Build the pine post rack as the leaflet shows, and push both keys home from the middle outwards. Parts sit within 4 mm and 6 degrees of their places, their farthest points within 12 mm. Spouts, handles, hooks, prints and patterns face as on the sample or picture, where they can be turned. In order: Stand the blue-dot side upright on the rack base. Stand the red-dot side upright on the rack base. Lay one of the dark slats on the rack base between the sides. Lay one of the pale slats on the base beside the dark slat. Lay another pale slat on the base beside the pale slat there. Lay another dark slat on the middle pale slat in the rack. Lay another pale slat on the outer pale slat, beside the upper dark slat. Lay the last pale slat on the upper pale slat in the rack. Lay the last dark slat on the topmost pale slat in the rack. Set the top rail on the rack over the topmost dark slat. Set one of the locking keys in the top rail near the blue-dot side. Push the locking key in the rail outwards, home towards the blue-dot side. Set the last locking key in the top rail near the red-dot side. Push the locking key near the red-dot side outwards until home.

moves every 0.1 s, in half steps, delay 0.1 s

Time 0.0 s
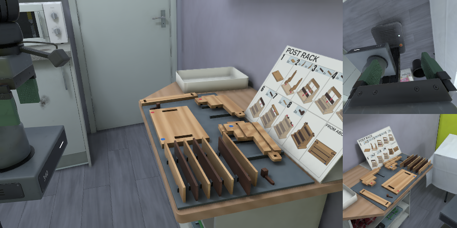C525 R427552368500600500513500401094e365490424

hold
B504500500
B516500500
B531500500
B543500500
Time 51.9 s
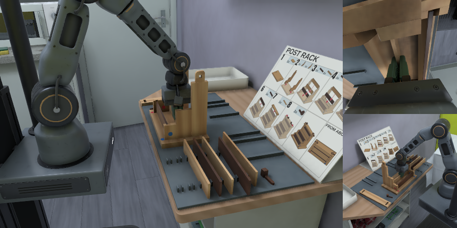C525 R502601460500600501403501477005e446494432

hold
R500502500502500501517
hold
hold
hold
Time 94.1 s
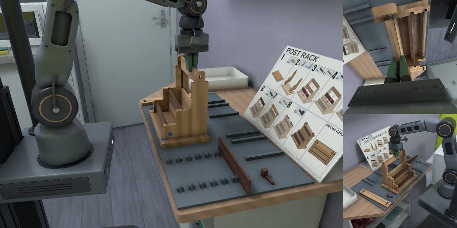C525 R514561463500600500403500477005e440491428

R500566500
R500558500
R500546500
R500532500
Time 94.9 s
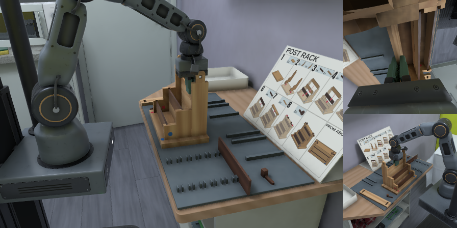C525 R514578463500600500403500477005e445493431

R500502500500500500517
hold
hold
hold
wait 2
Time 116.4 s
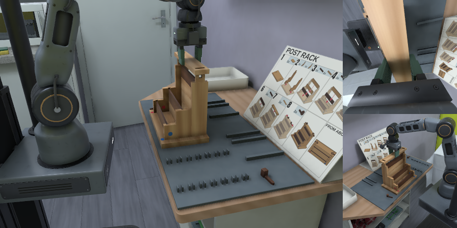C525 R513554468500600500597500523043e439491429

hold
R500508500
R500518500
R500522500
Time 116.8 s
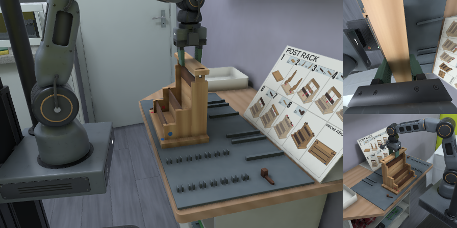C525 R513556468501600500597499523043e440491429

R500522500
R500522500502500501500
R500522498
R500522498
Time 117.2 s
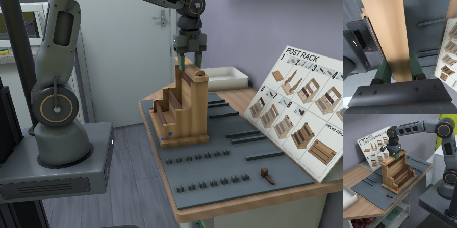C525 R513560468500600501597500523043e440492430

R500520500
R500516500
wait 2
R500510500500500500531
R500504500
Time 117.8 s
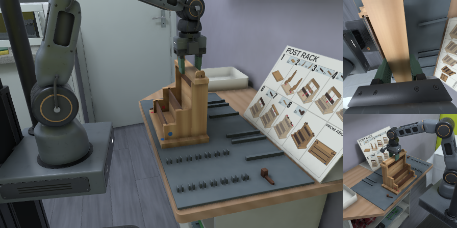C525 R513562468501600500597499523043e441492430

hold
hold
hold
R500498500
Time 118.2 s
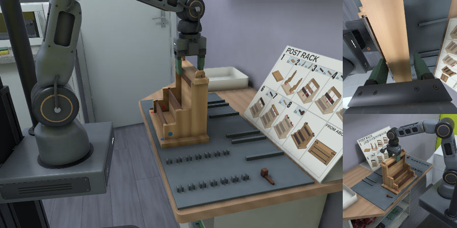C525 R513562468500600500597500523066e441492430

hold
hold
R500474500500500500460
R502450493500500500460
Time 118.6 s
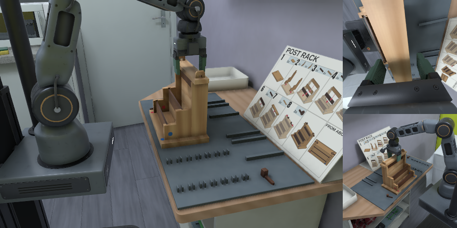C525 R513562468500600500597500523074e441492430

R515444469500498500460
R533450444
R545462427500498500461
R549476417500496500500
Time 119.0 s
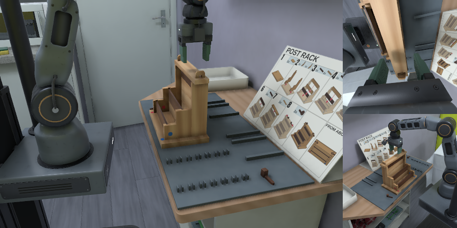C525 R518550460501600501597499524058e440491428

R552488414500496500500
R552498412
R554506412498498500500
R554512412498496499500
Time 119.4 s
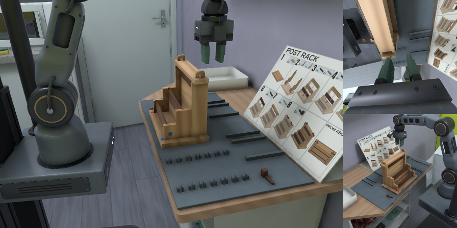C525 R530548441500600501596500526032e446493424

R551520415500496498500
R549528415500496500500
R550538419
R548548422498498499500
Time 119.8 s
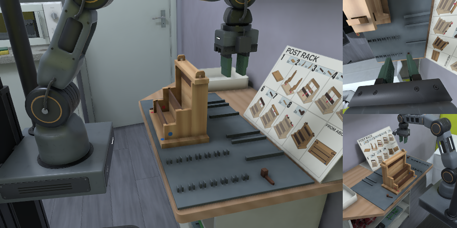C525 R541553422500600501596500530032e456497420

R544556429500496498500
R539566434500496500500
R537578441
R531584451498498499500
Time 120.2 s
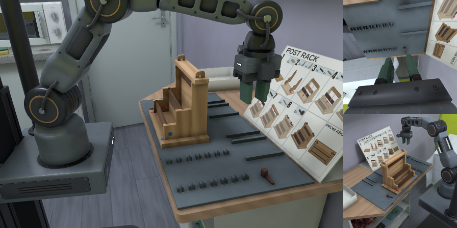C525 R551566406500600501595500532032e466504415

R525590461500496498500
R519594470500496500500
R513598480
R507594488500498498500
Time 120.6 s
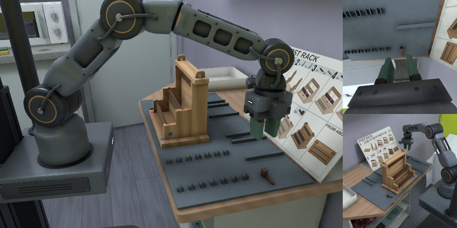C525 R556586398500600500594500534032e475512410

R502576493500496498500
R501552498
R502530500
R500512500
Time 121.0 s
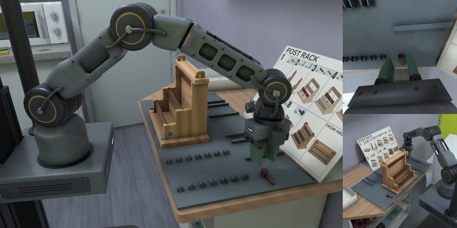C525 R557601397500600500593500536032e480518409

hold
R500500500
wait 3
R500518500
R500534500
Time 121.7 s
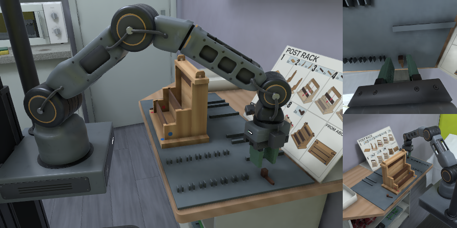C525 R557602397501600500593499536032e481519409

R500540500
R500532500
R500520500
hold
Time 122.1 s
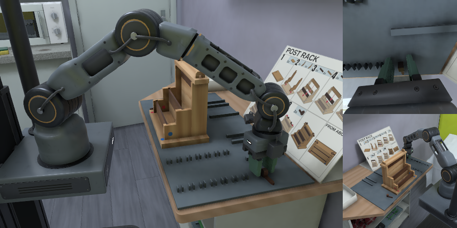C525 R557610397500600500593500536032e483522408

hold
hold
R500500500500500500468
hold
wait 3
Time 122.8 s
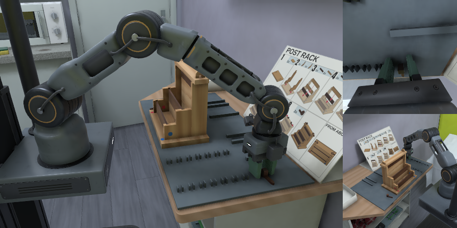C525 R557611397501600500593499536031e483522408

hold
hold
hold
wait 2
R500472500
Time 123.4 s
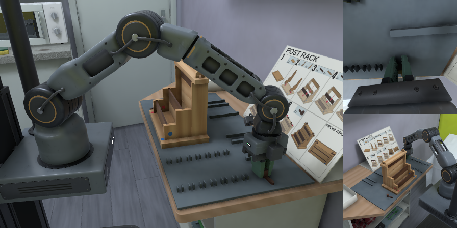C525 R557611397501600500593499536013e483522408

R499442502
R496416507500502500500
R493404512500504500500
R487398520500504500500
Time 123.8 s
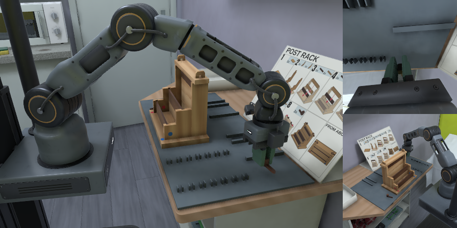C525 R557600397501600500594499535013e480517409

R479400530500504502500
R473406540500504502500
R469412547500504500500
R462416555500504500500
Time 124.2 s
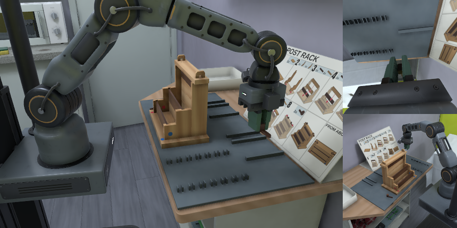C525 R552578404501600500595499532013e471507413

R460424562
R456430569500504502500
R452438572
R449446575500504502500
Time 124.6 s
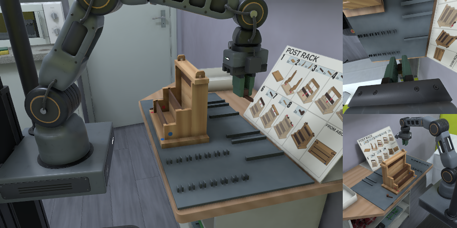C525 R543560417501600500596499529013e459499418

R446452580
R445460584500504500500
R444468587500504500500
R444482587502504501500
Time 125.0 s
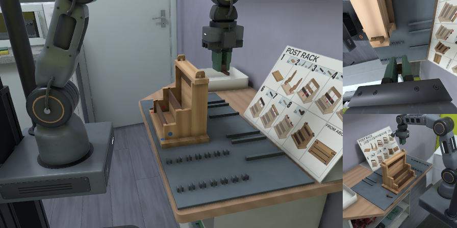C525 R531549435501600500596499527013e448493423

R445496584502504501500
R451520576
R460542562500502500500
R478544535
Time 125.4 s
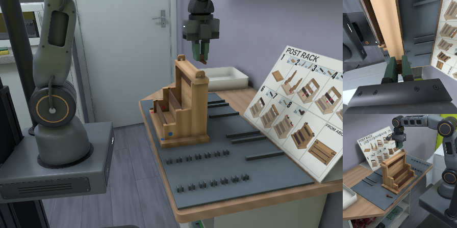C525 R519549453500600500597500524013e439491425

R493534512
R500522502
R500510500
hold
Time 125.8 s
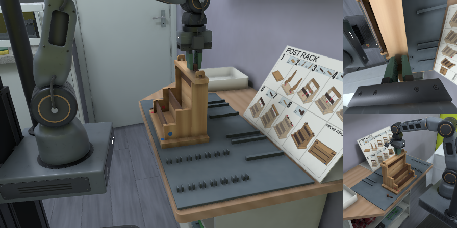C525 R516556457500600500597500523013e439491426

R500500500500502500500
hold
hold
hold
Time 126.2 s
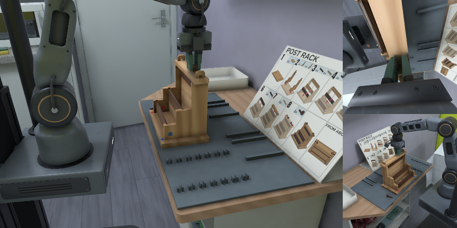C525 R516557457500600500597500522013e439491426

R500504494500498500500
R503508489
R505506486
R503502487
R499500490
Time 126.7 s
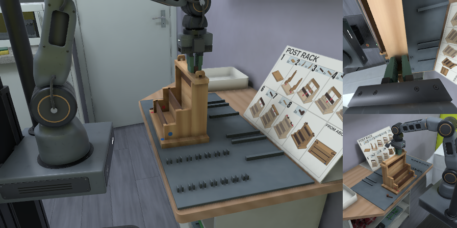C525 R516558455500600500597500523013e439491426

hold
hold
R500500500
R500500500500500500511
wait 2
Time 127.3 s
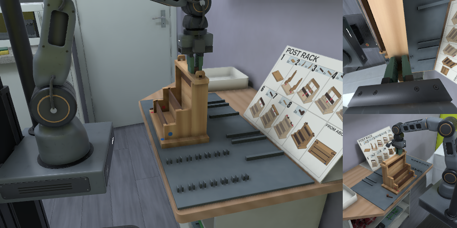C525 R516558454500600500597500523013e439491426

hold
hold
hold
R500478500500500500540
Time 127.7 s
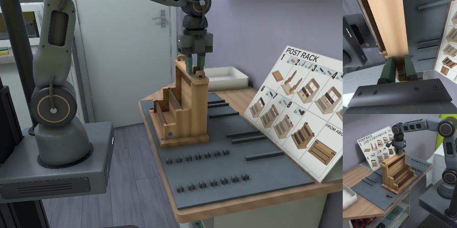C525 R516558454500600500597500523024e439491426

R500458500500504500540
R501462496500518500533
R502478493500536500500
R502490491500554500500
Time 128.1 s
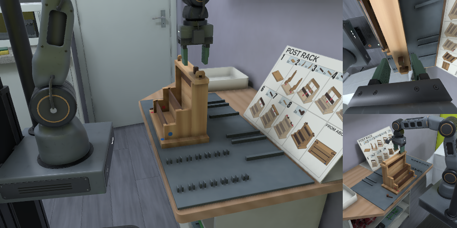C525 R516551454500600500599500514055e438491425

R501498489500566500500
R503500489500568500500
R503500489500568500500
R503500487500570500500
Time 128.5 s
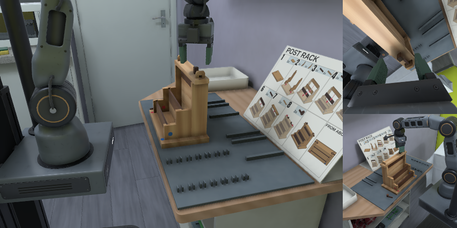C525 R517550451500600500594500465066e437490425

R503500487500570500500
R501500489500570500500
R501500489500570500500
R503500489500568500500
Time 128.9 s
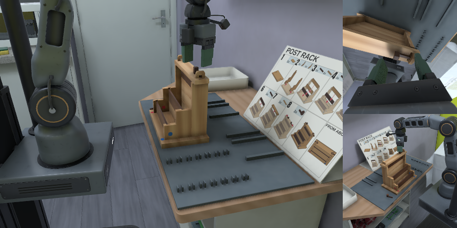C525 R517550449500600500562500422066e437490424

R503502489500562500500
R502508491500546500500
R501516496500528500500
R500524498
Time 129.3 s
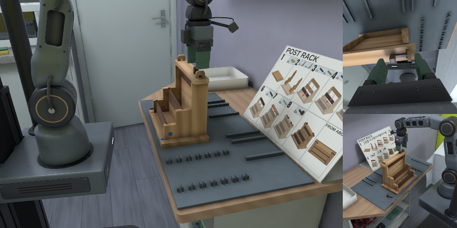C525 R518551447500600500526500403066e438490424

R500526500500502500500
R500518500
R500508500
hold
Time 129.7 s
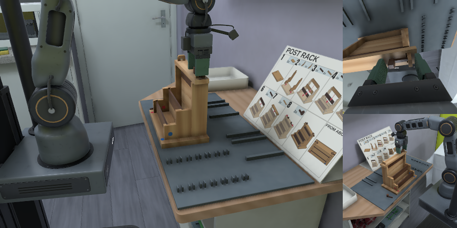C525 R518556447500600500523500403066e438491424

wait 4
R501500498500500500460
R501500496500500500460
R503500495500500500460
R503500495500500500460
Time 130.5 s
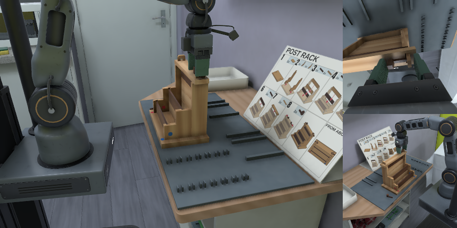C525 R518556446500600500523500403057e438491424

R502502493500500500460
R500502494500500500460
R501502496500500500463
hold
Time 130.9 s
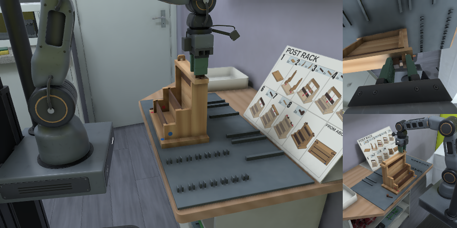C525 R518556445500600500523500403027e438491424

R500502498
R501502498
R501502496
hold
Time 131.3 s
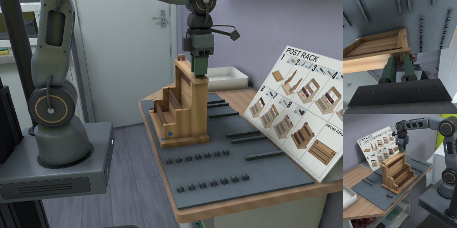C525 R519556444500600500523500403021e438491424

R500502498
R500502498
hold
R500502498
R501502498
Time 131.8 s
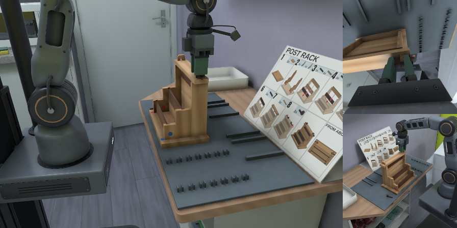C525 R519556444500600500523500403021e438491423

R501502496
hold
hold
hold
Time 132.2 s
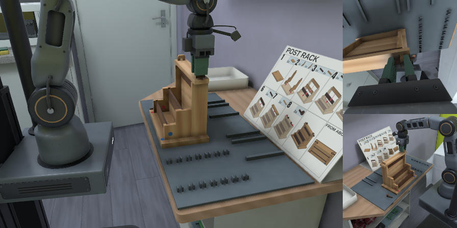C525 R519556443500600500523500403021e438491423

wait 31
R500502500500500500515
hold
hold
hold
hold
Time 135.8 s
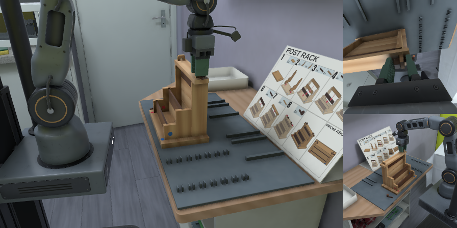C525 R519556443500600500523500403034e439491423

hold
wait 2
R497476505500500500496
R493454512500498500500
R474454537500496500500
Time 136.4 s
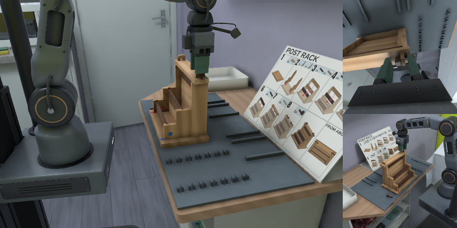C525 R518553444500600500523500403036e438490423

R456470563500494500500
R446488578500492500500
R442502579500492500500
R442514581500492502500
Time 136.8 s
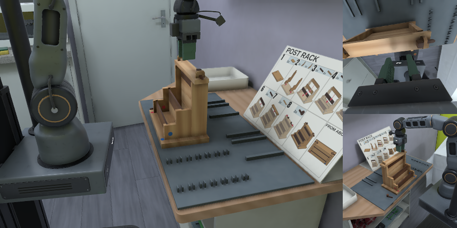C525 R508547458501600500528499404032e432489424

R442520581500490502500
R446528580500490500500
R448534581502492500500
R454542580502492501500
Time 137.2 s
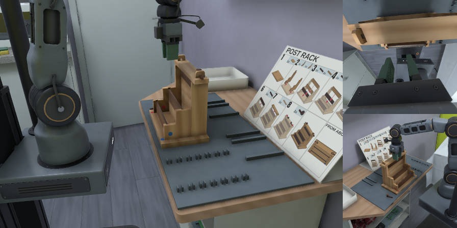C525 R496552476501600499535499406032e429489426

R460550578500492502500
R466558579500492500500
R472564575502492500500
R480572569502492501500
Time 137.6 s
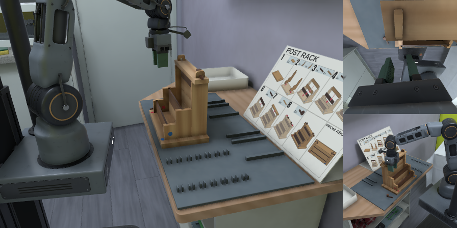C525 R487564493501600499540499408032e432490432

R489580561500492502500
R497588552500490500500
R501590543502490500500
R504594532502492500500
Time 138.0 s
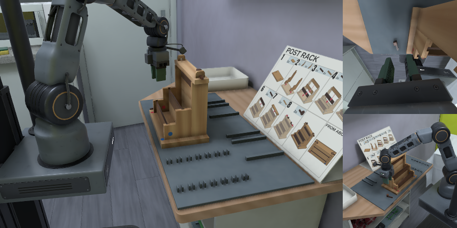C525 R485582506500600499546499411032e438495444

R506594523502492500500
R505576511
R500554502500498500500
R500530500500498500500
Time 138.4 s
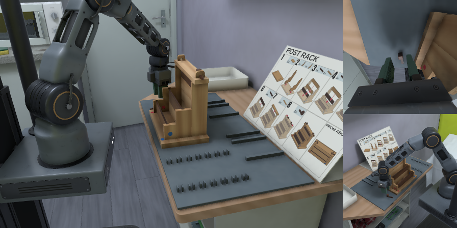C525 R485600510500600500550500414032e445501454

R502512500
R502502500
hold
hold
hold
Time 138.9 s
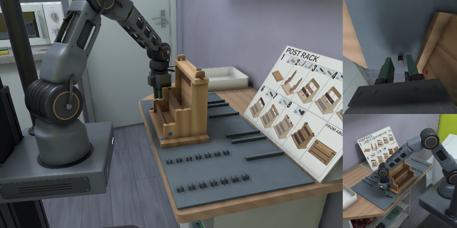C525 R486602510500600500551500414032e446503455

hold
R500518500
R500534500
R500538500500498500500
R498534500
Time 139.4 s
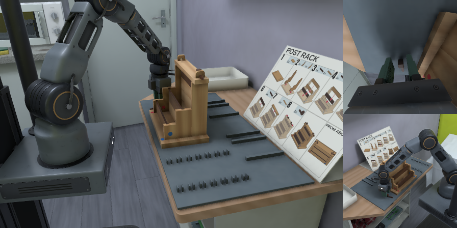C525 R486607510500600500551500414032e447504457

R498520500
R500506500
hold
hold
R500500500500500500468
